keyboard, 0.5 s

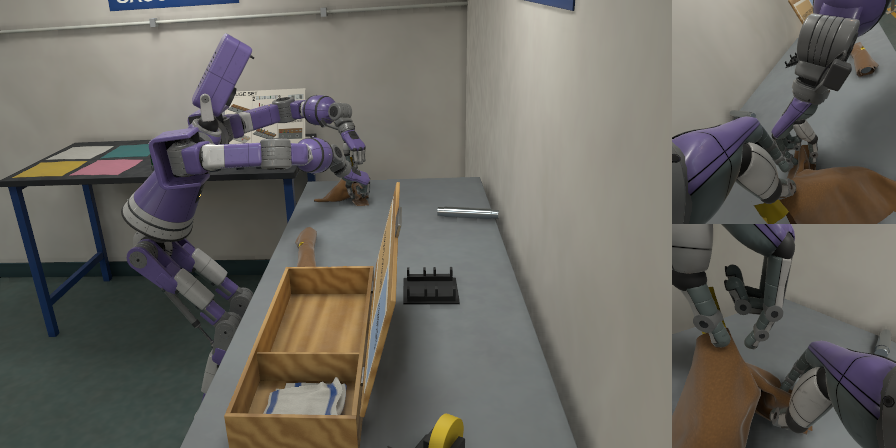R 35 740 2153, -5 94 34, 99 0 14, 13, tips 15 27 124, 15 66 125, 7 43 75, -10 40 66. L 19 655 2215, -7 100 -5, -56 0 83, 5, tips 15 -33 125, 15 -61 125, 6 -44 75, -10 -41 66. Base. Camera 1628, -2 37 93, 100 6 0

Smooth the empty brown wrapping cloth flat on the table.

R> x10 thumb 0 3 0 index 0 -3 0 L> x1
